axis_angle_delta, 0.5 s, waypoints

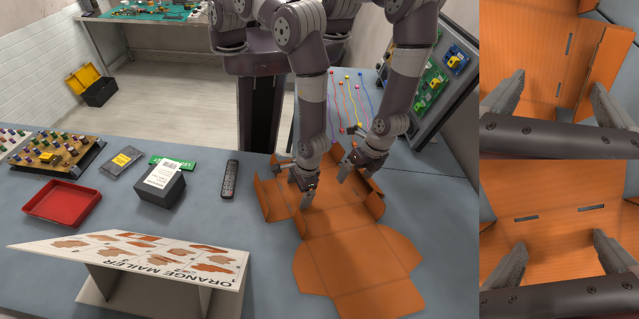R 475 -59 22, 0 0 -100, -100 -1 0, 94. L 479 136 55, -1 -5 -100, 0 100 -5, 94. Base. Camera 837 -334 659, -65 14 -75, 23 97 -2

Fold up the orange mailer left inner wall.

right position: -0.1 0.0 6.2; rotation: -0.03 -0.88 -0.47 0.4
left position: -0.1 3.1 4.3; rotation: 1.00 -0.03 0.02 2.9; gripper: 9.4
base: 0.0 0.0 0.0
